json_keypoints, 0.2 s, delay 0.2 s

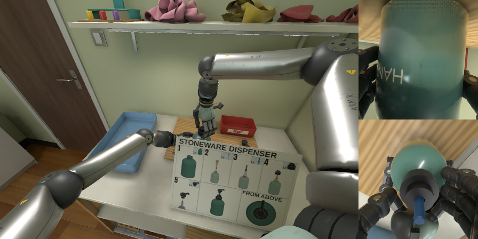R 553 -303 181, 0 -1 -100, -99 -15 0, 54, tips 0 -36 145, 23 35 146, 0 35 146, -23 36 146. L 550 -304 88, -3 -90 -43, 100 -3 -1, 87, tips 0 55 145, 23 -50 146, 0 -50 147, -23 -49 146. Base. Head -20 38. Camera 137 -31 623, 74 -27 -62, -34 -94 0
{"right": {"points": [552.8, -302.3, 300.7, 589.5, -297.5, 180.7, 516.4, -308.4, 180.7], "thumb": [0.0, -36.1, 144.7], "index": [23.0, 35.2, 146.4], "middle": [0.0, 35.4, 146.4], "ring": [-23.0, 35.6, 146.0]}, "left": {"points": [553.8, -195.7, 139.4, 603.6, -305.6, 87.2, 496.4, -302.1, 88.0], "thumb": [0.0, 55.2, 145.0], "index": [23.0, -50.2, 146.4], "middle": [0.0, -49.7, 146.6], "ring": [-23.0, -49.1, 146.4]}, "base": [0.0, 0.0, 0.000], "head": [-0.350, 0.660]}

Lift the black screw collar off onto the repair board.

{"right": {"points": [552.9, -303.4, 299.3, 581.5, -326.5, 179.3, 523.2, -281.1, 179.4], "thumb": [0.0, -36.2, 144.7], "index": [23.0, 34.9, 146.2], "middle": [0.0, 35.1, 146.3], "ring": [-23.0, 35.9, 146.0]}, "left": {"points": [553.8, -196.1, 139.6, 595.9, -305.8, 87.4, 503.7, -302.7, 88.1], "thumb": [0.0, 28.8, 143.6], "index": [23.0, -34.4, 145.8], "middle": [0.0, -34.9, 145.8], "ring": [-23.0, -35.2, 145.9]}, "base": [0.0, -0.1, 0.000], "head": [-0.347, 0.661]}
